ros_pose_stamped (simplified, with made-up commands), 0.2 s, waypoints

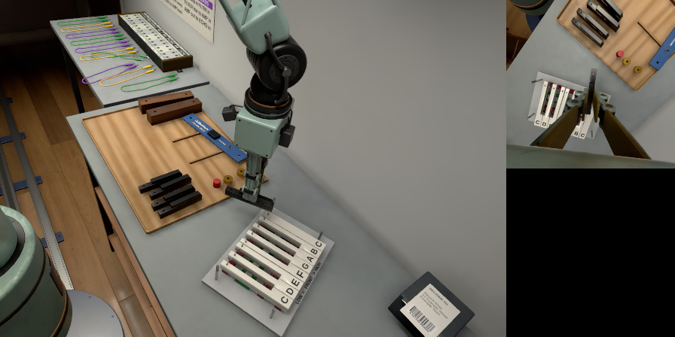R 568 -246 139, 1 0 -100, 90 44 1, 12. Base. Camera 142 -604 732, 55 48 -69, 74 -66 13
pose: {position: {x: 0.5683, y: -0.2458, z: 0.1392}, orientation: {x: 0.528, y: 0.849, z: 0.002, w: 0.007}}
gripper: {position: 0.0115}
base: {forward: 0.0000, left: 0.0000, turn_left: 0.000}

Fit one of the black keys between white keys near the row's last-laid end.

pose: {position: {x: 0.5836, y: -0.3010, z: 0.1306}, orientation: {x: 0.590, y: 0.807, z: -0.012, w: 0.015}}
gripper: {position: 0.0077}
base: {forward: 0.0000, left: 0.0001, turn_left: 0.000}
